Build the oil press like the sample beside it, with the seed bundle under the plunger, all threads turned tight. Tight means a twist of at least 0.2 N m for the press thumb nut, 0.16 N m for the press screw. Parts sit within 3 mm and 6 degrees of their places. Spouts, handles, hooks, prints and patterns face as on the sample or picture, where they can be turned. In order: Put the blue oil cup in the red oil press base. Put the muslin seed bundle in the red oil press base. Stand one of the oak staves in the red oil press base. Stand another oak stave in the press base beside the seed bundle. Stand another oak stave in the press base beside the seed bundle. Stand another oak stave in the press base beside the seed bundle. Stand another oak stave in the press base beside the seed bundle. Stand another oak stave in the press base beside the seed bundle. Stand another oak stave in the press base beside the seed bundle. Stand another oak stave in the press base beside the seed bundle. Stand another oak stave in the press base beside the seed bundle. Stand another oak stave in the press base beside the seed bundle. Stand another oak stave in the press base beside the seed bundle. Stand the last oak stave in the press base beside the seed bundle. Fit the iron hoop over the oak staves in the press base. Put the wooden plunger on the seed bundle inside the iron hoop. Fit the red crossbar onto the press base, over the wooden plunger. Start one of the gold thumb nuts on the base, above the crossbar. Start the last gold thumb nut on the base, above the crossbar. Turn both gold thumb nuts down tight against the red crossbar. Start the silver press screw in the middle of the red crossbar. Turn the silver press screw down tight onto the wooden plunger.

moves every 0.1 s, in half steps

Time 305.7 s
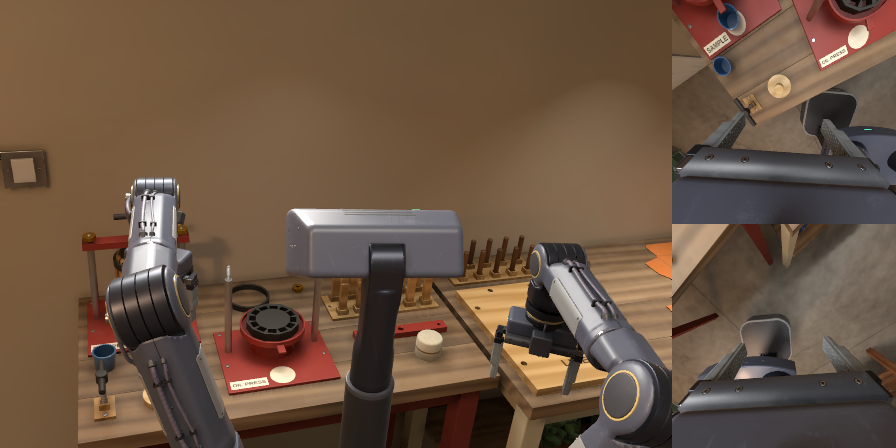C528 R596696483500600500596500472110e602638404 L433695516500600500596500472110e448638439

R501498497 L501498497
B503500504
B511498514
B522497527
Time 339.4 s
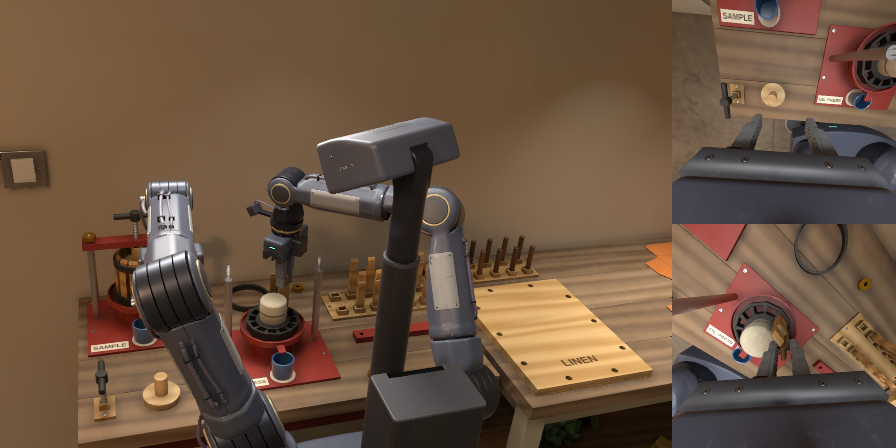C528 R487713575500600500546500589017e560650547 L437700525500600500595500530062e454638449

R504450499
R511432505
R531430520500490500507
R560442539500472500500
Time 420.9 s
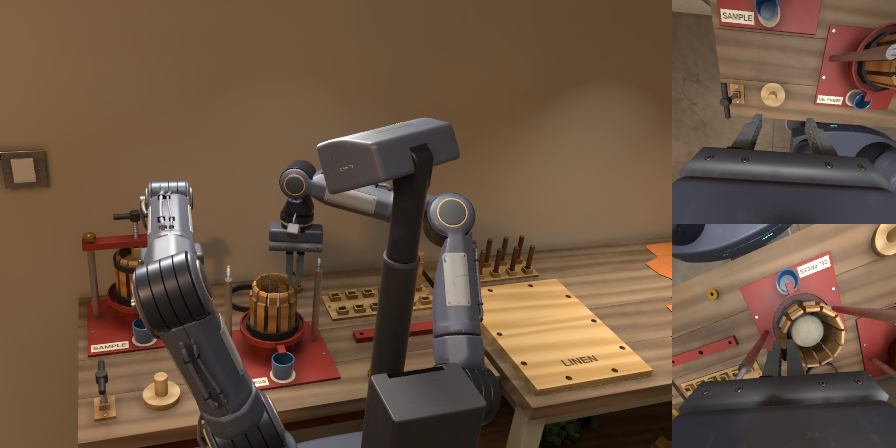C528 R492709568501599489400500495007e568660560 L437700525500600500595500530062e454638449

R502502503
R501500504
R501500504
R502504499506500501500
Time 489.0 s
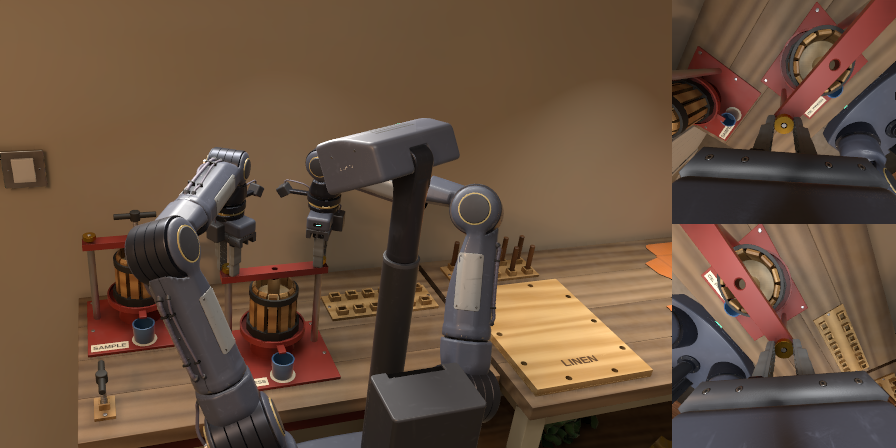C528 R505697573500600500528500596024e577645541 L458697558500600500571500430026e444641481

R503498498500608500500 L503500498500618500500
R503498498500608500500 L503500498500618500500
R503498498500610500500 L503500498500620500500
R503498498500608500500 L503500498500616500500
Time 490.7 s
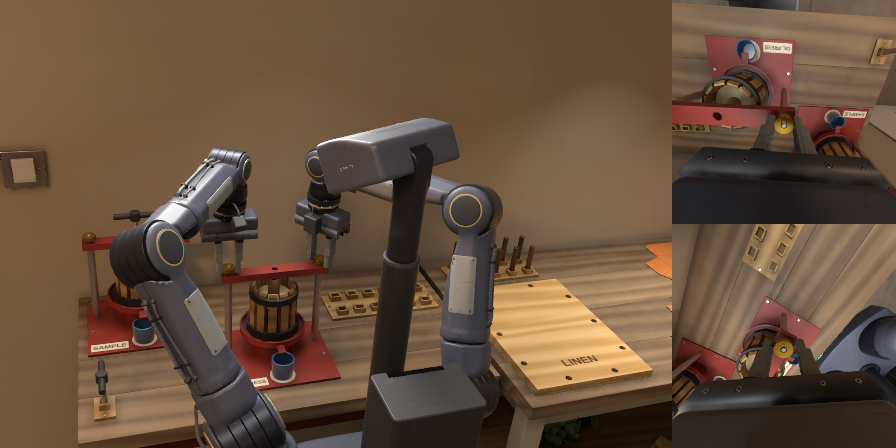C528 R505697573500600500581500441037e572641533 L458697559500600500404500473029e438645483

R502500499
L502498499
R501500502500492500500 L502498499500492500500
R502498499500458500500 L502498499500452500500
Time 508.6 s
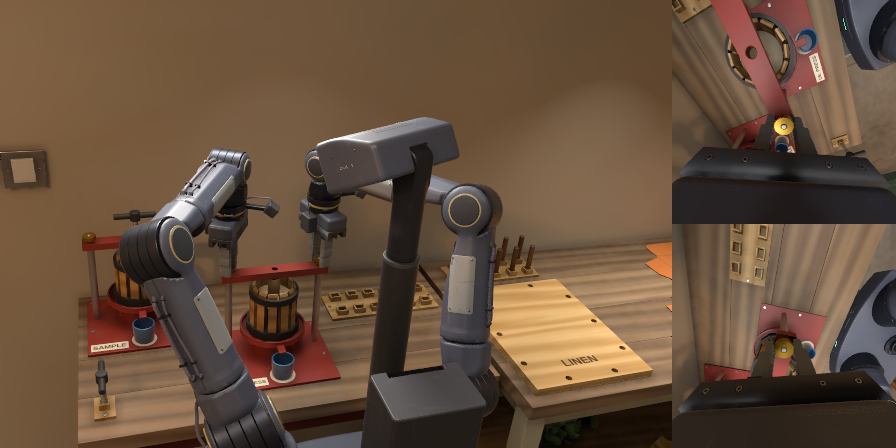C528 R505697573500600500557500418026e572640532 L459697559500600500481500402026e442642482

L501498497500528500500
L503498498500520500500
L503498498500510500500
L502498496500504500500
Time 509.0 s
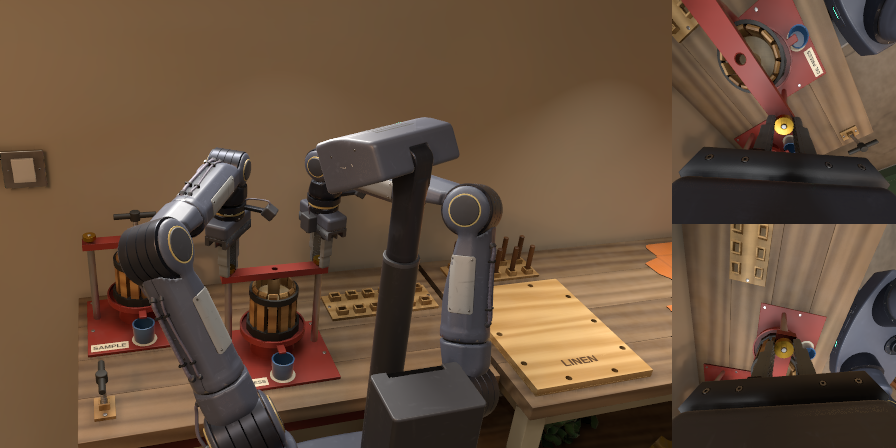C528 R505697573500600500557500418026e572640532 L459697559500600500466500406025e442643482

hold
hold
L501498497498514501500
L501498497498530501500
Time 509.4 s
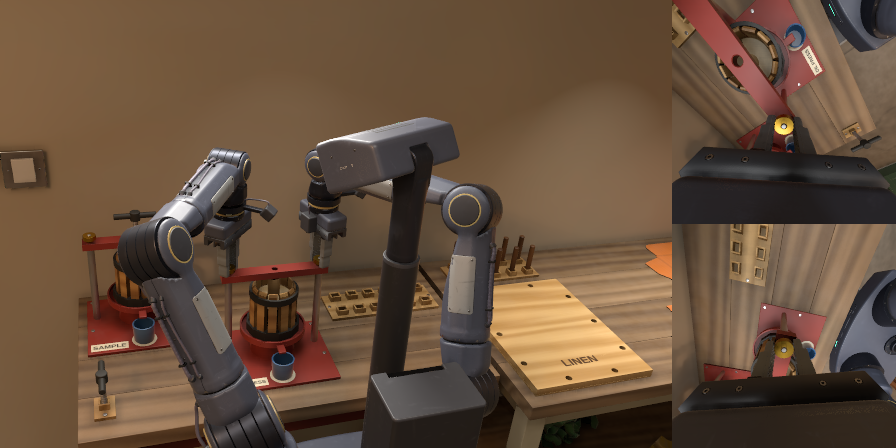C528 R505697573500600500557500418026e572640532 L458697559500600500459500409025e441643482

L503498498500536500500
L503498498500534500500
L502498496500530500500
L501498497500522500500
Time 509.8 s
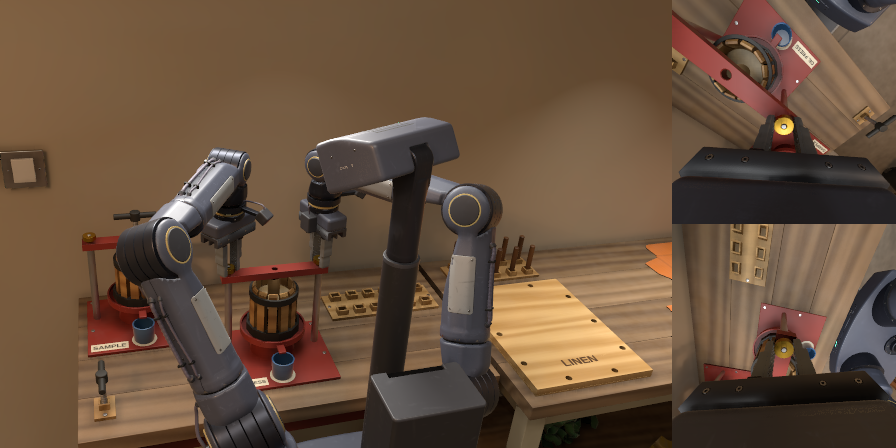C528 R505697573500600500557500418026e572640532 L459697558500600500440500420026e441643482

L501498497500512500500
hold
hold
L503498498501518502500
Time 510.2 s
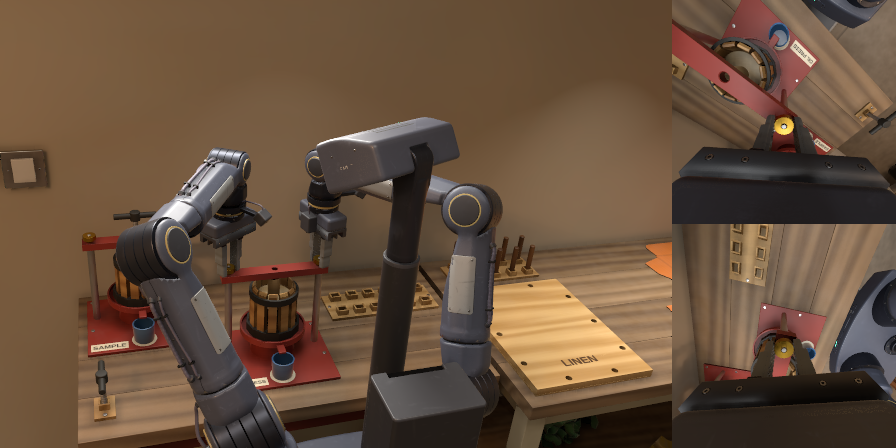C528 R505697573500600500557500418026e572640532 L459697559500600500438500422026e441643482

L503498498501534502500
L502498499500536500500
L502500499500534500500e488508508
L502500499500528500500
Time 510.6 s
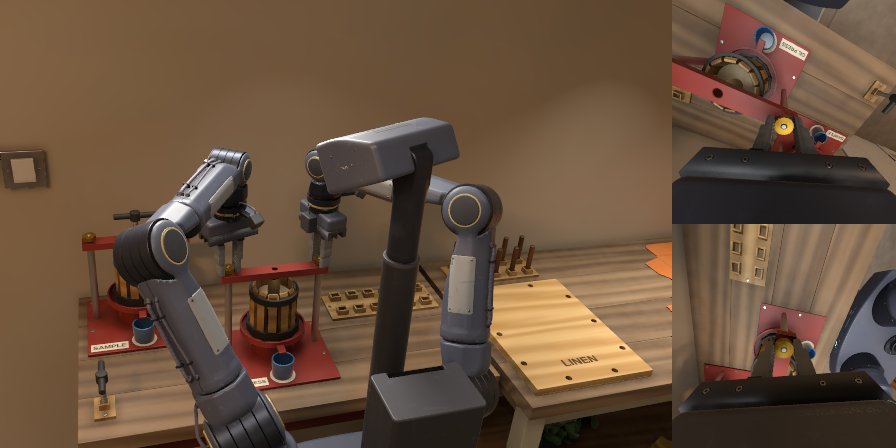C528 R505697573500600500557500418026e572640532 L459697558500600500419500441026e439644483

L502500499500520500500
L502500499500510500500
L502498499500504500500
hold
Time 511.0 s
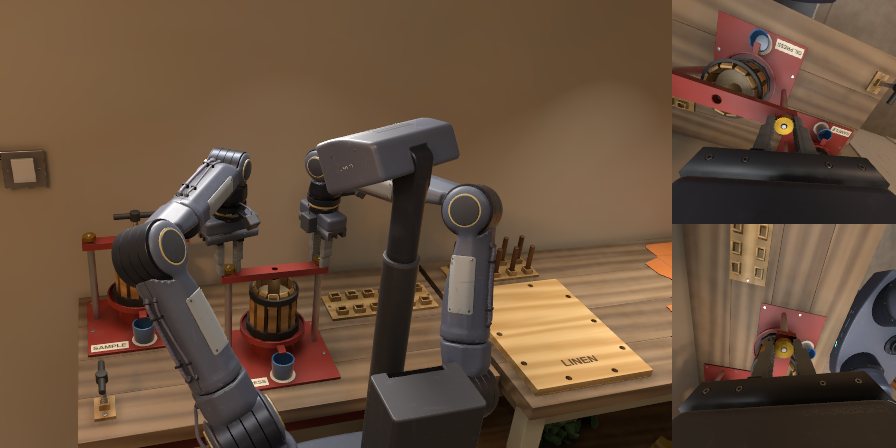C528 R505697573500600500557500418026e572640532 L458697559500600500415500447026e439644483

hold
R503498498500500500512 L503498498500500500512
hold
hold
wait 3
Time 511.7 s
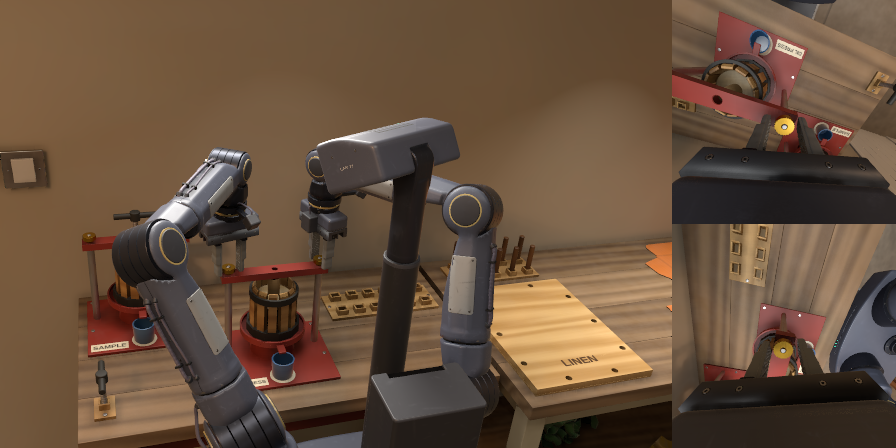C528 R505697573500600500557500418038e572640532 L459697558500600500415500447038e439644483

R499488498 L499488498
R499468498 L499468498
R513456494500500500540 L493458490500490500507
R536458485500500500540 L479460476500470500500
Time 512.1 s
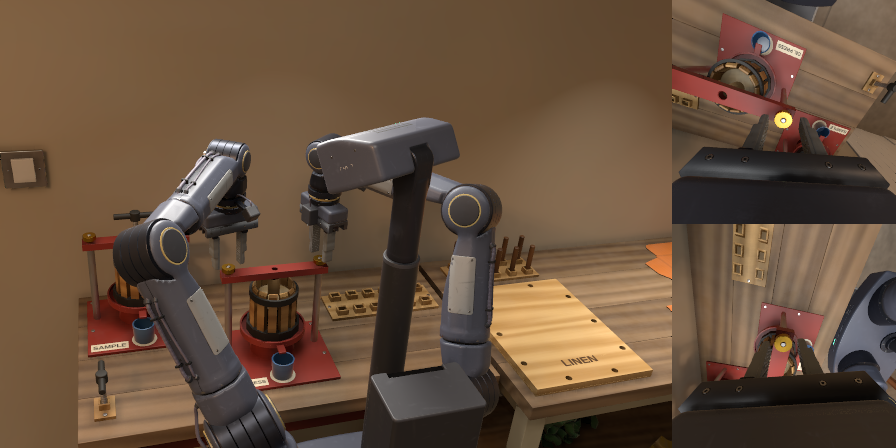C528 R506692573500600500557500418038e572640531 L458692558500600500417500444045e439644483

R566470472500500500540 L460474459501446502500
R598484459500502500540 L443492445501422502500
R615496455500500500540 L437508439500410500500
R618498453500500500535 L435518440500406500500
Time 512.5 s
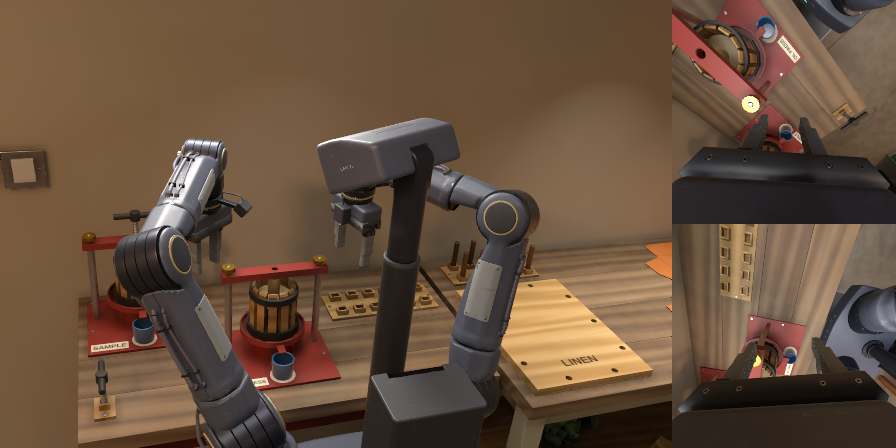C528 R522688567500600500557500418078e588637520 L448689549500600500448500414045e444640470

R603500459 L436530442500404500500
R575500468 L439538442500404500500
R542500483 L442544447498406501500
R517498493 L442548447498406501500
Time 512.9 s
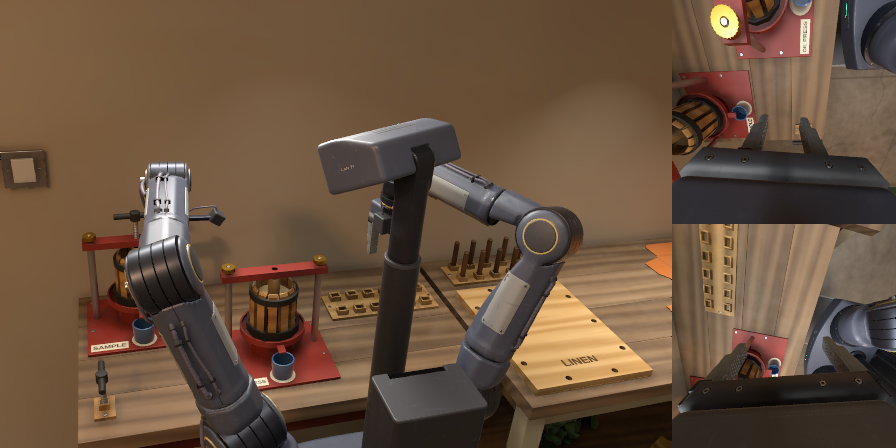C528 R541688559500600500557500418110e600638508 L433698535500600500527500404045e450638459

L444548446500406500500
L443548445500404500500
L445548448500406500500
R502500499 L445548448500406500500
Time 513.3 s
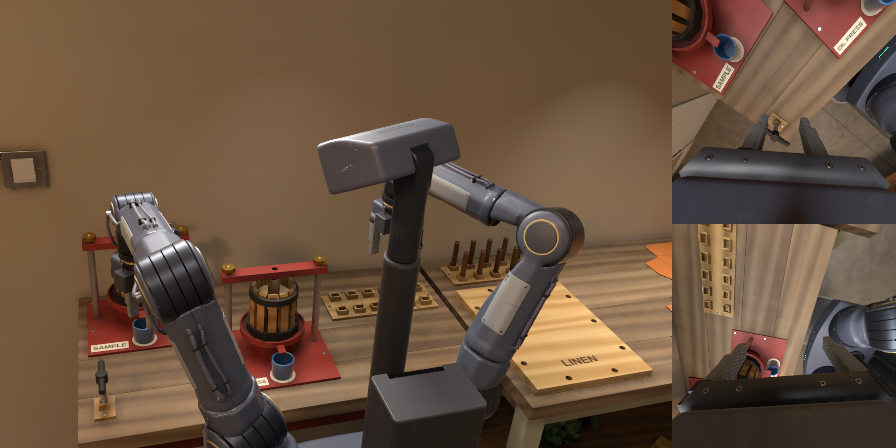C528 R542688559500600500557500418110e600638508 L420709524501600500584500445045e454637455

L444546446500406500500
L444548446498406501500
L451542453498416501500
L461532464500434500500
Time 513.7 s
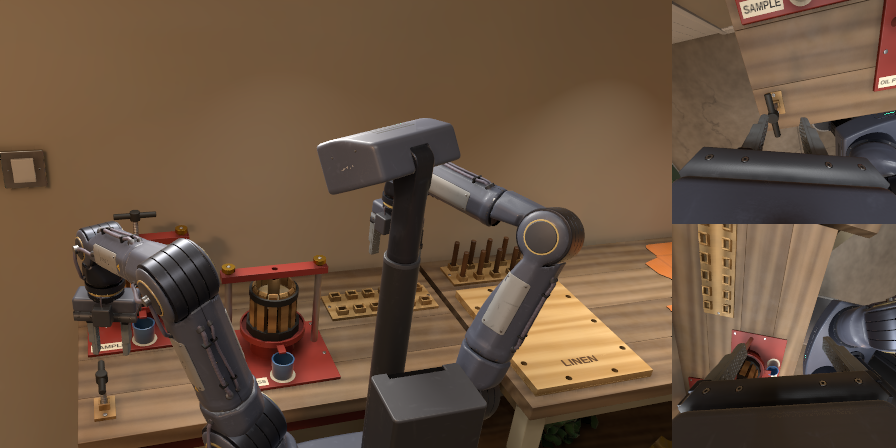C528 R542688559500600500557500418110e600638508 L410718514501600500600500503045e455637455

L475522474500456500500
hold
L499500498499496503500
hold
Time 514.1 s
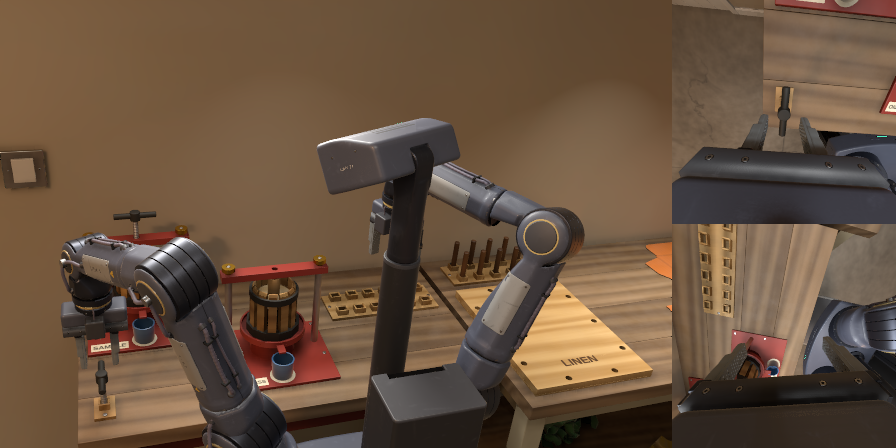C528 R542688559500600500557500418110e600638508 L405722510501600500595499530045e455637456

hold
hold
L502510499
L501524497
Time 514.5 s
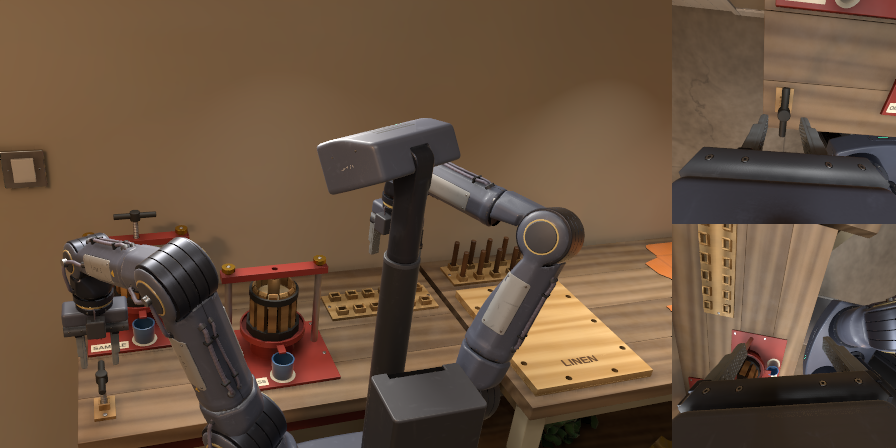C528 R542688559500600500557500418110e600638508 L405723510500600500595500530045e454637456

L502538496
L503544498
L502540499
L502530499502500499460
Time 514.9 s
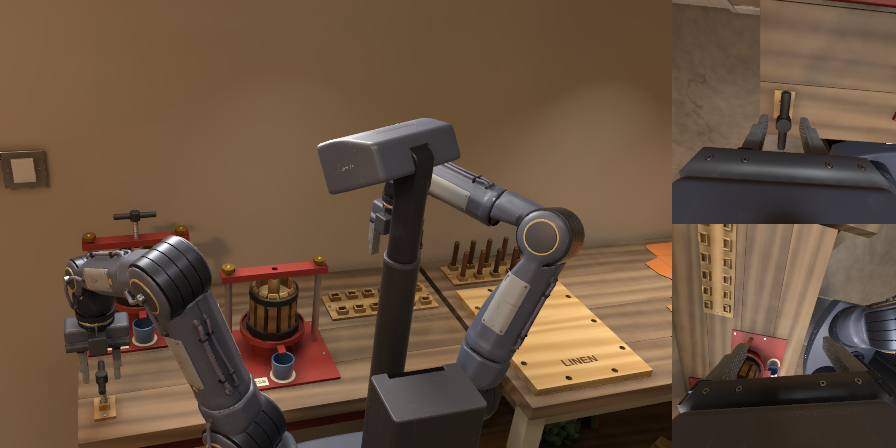C528 R542688559500600500557500418110e600638508 L405732510500600500595500530045e451638458

L502516499502500499460
L502504499500500500460
hold
L502498499500500500464
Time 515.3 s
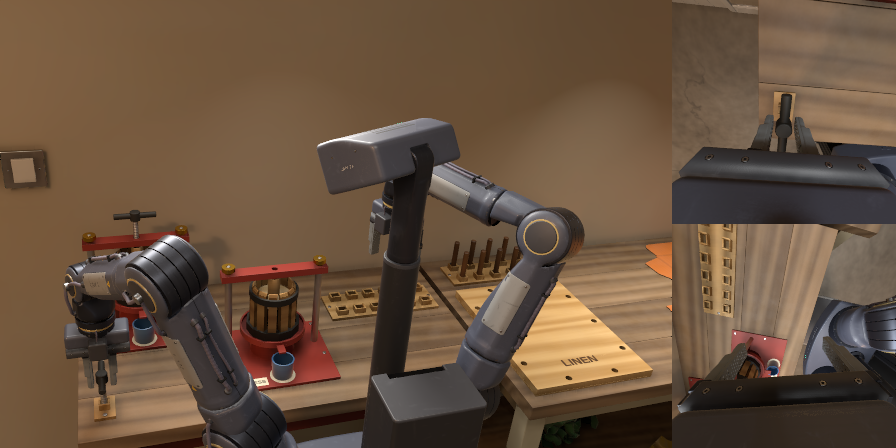C528 R542688559500600500557500418110e600638508 L405734510500600500595500530029e451638458

hold
L502494499
L502478499
L502456499
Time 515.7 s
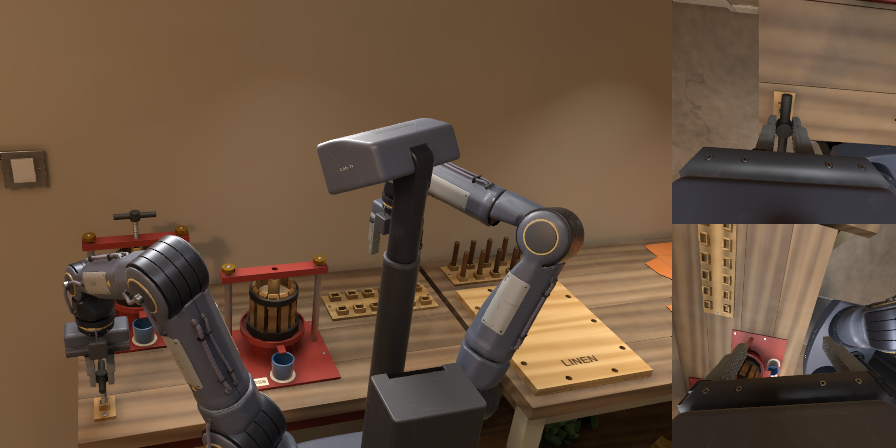C528 R542688559500600500557500418110e600638508 L405732510500600500595500530021e451638458

L506432501
L512412507
L525410515500494500500
L540414526500484500500
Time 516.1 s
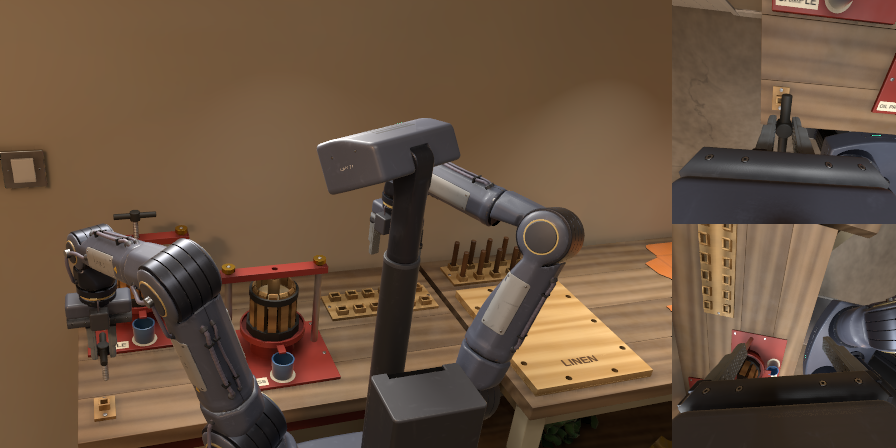C528 R542688559500600500557500418110e600638508 L408716512500600500595500532021e456637454

L560420541500470500500
L576428555500460500500
L586436562500454500500
L593442565500452500500
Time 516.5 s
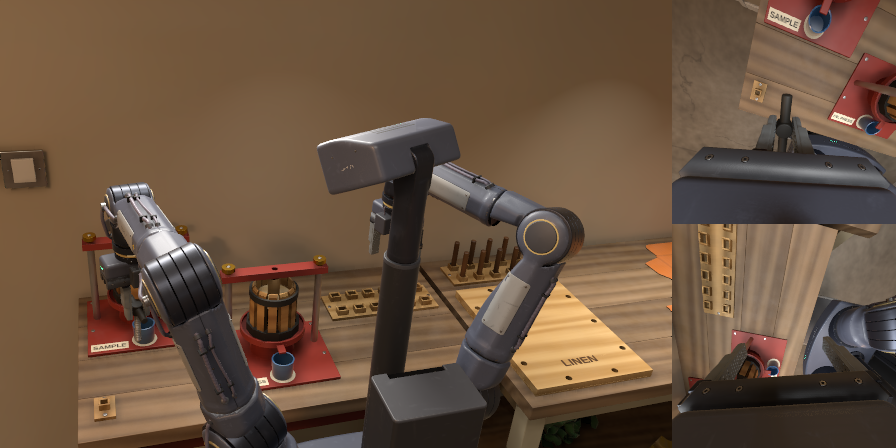C528 R542688559500600500557500418110e600638508 L423700523500600500583500556021e457637453

L593446565502452499500
L593444565502452499500
L592444563500452500500
L593446565500452500500
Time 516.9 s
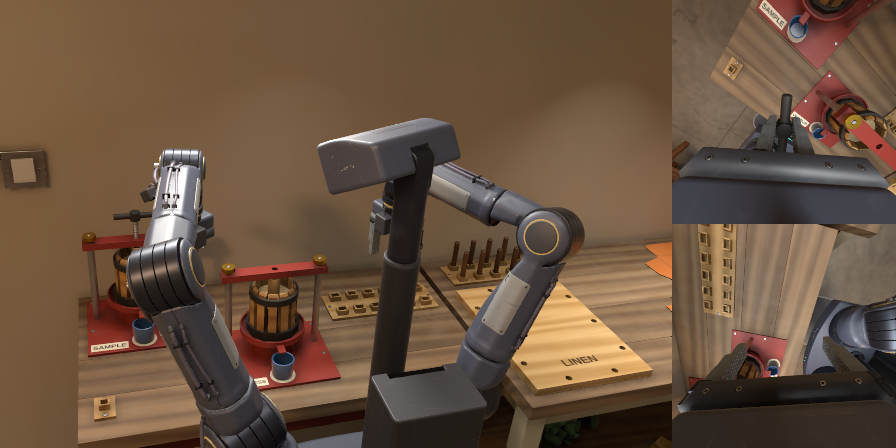C528 R542688559500600500557500418110e600638508 L443688538499600500558501582021e449638460

L596450570502450499500e451518587
L596458570502452499500
L595470568502452499500
L601480569502452499500
